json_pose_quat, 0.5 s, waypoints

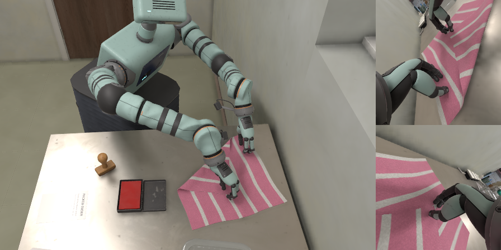R 704 -363 855, 0 0 -100, 94 -34 0, 17, tips 13 24 104, 18 54 106, 3 54 105. L 668 -172 853, 1 -1 -100, -77 64 -1, 24, tips 13 -21 104, 18 -58 105, 4 -58 105. Camera 926 -947 1761, -37 60 -71, 85 53 0
{"right": {"position": [0.704, -0.363, 0.855], "rotation": [0.001, 0.818, 0.575, 0.001], "gripper": 0.017, "thumb": [0.013, 0.024, 0.104], "index": [0.018, 0.054, 0.106], "middle": [0.003, 0.054, 0.105]}, "left": {"position": [0.668, -0.172, 0.853], "rotation": [0.002, -0.426, 0.905, -0.005], "gripper": 0.024, "thumb": [0.013, -0.021, 0.104], "index": [0.018, -0.058, 0.105], "middle": [0.004, -0.058, 0.105]}}

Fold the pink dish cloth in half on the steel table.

{"right": {"position": [0.704, -0.363, 0.849], "gripper": 0.018, "thumb": [0.013, 0.024, 0.105], "middle": [0.004, 0.055, 0.105]}, "left": {"position": [0.668, -0.172, 0.850], "rotation": [0.001, -0.427, 0.904, -0.004], "thumb": [0.012, -0.021, 0.104], "middle": [0.004, -0.057, 0.104]}}
